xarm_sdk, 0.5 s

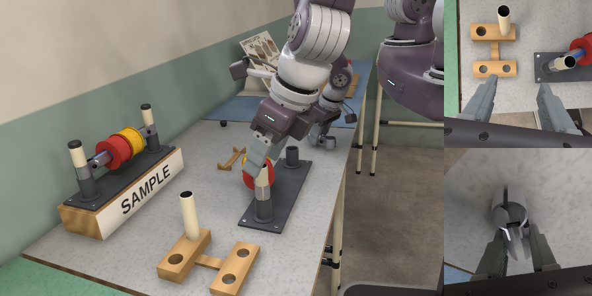R 294 -187 27, 26 -20 -94, 62 79 1, 32. L 406 340 216, 39 -18 -90, -41 -91 1, 56. Base. Camera 341 853 476, 23 -88 -41, -97 -21 -10
right.set_servo_cartesian([293.6, -187.1, 27.0, 179.6, 19.2, 141.6])
right.set_gripper_position(289)
left.set_servo_cartesian([406.4, 339.8, 216.3, 179.7, -25.3, -24.2])
left.set_gripper_position(510)
base.move(0.0, 0.0, 0.0)

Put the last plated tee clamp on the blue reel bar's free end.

right.set_servo_cartesian([318.4, -155.8, 76.9, 173.5, 18.8, 180.4])
right.set_gripper_position(198)
left.set_servo_cartesian([406.1, 339.3, 216.6, 179.7, -25.3, -24.2])
base.move(0.2, 0.0, 0.0)
